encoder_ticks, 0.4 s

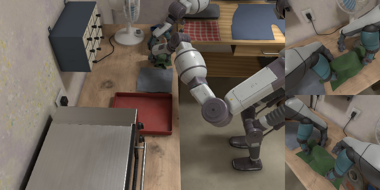R joints 74 62 -58 112 59 -52 32, 702 -241 854, -3 15 -99, 94 33 3, 86, tips 21 5 153, 30 111 155, 6 112 154. L joints 78 22 -67 106 29 -77 71, 698 -140 846, -4 -27 -96, -99 11 1, 48, tips 22 -21 154, 30 -88 155, 6 -91 155. Torso joints 437. Base. Camera 677 1075 1855, 8 -67 -74, -100 -7 -4
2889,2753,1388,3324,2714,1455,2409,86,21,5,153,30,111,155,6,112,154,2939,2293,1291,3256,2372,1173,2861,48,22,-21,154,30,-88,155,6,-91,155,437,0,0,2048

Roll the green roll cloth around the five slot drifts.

2885,2752,1388,3323,2706,1461,2411,86,21,5,154,30,111,155,6,112,154,2938,2292,1289,3253,2371,1174,2860,33,21,-30,152,30,-84,154,6,-87,154,436,0,0,2048
